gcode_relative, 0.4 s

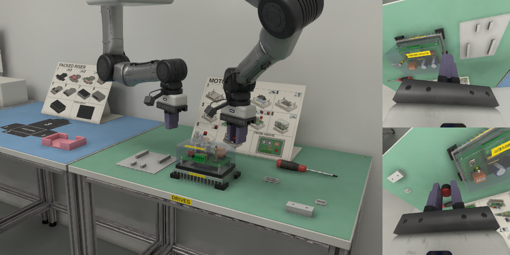R 216 -298 1014, 0 0 -100, -22 98 0, 21. L 92 -115 1026, 0 1 -100, -18 98 1, 0. Base. Camera -436 -1136 1349, 49 83 -28, 86 -51 1

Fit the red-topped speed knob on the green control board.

T1 G91 G1 X-23.9 Y59.1 Z-8.7 A-0.2 B-0.4 C15.5 S12.0
